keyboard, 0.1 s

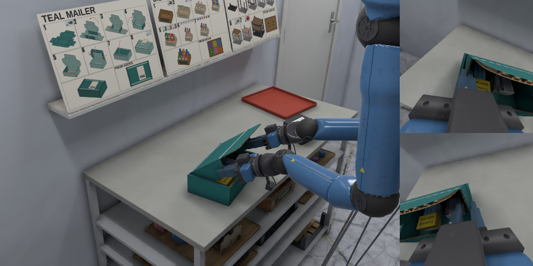R 193 719 1241, -75 49 43, 53 7 84, 22. L 77 722 1057, -79 45 42, 44 -6 90, 2. Base. Camera 840, 0 48 88, 100 0 0

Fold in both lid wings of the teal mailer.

R> d6 r1 s3 k3 l4 L> x2
